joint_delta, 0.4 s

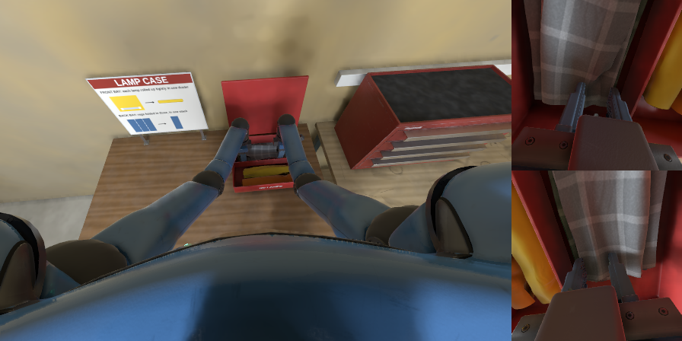R joints -2 29 62 1 -94 -88, 595 -192 39, -5 1 -100, 100 0 -5, 33. L joints -21 38 47 1 -88 -69, 594 10 39, -5 1 -100, -100 0 5, 33. Torso joints 748. Base. Head -6 63. Camera 93 -6 834, 45 -5 -89, -10 -99 0

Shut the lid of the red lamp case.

R500497503500499500500 L500494512500494501500 B500500500
